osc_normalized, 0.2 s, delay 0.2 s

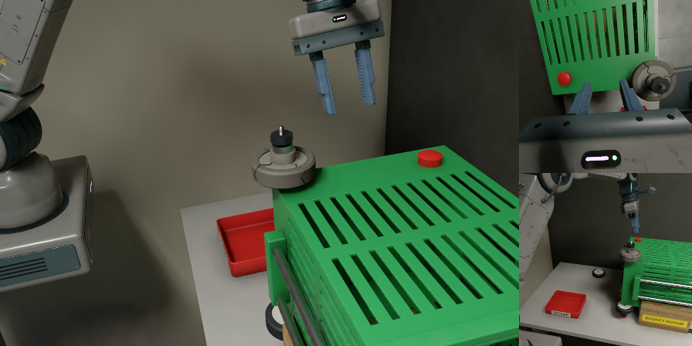R 581 -331 448, 8 -28 -96, -99 7 -10, 44. Base. Camera 307 -927 691, 20 86 -47, 96 -27 -7

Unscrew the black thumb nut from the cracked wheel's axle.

[-0.127, 0.024, 0.025, 0.100, -0.001, -0.188, 0.19, 0.000, 0.000, 0.000]
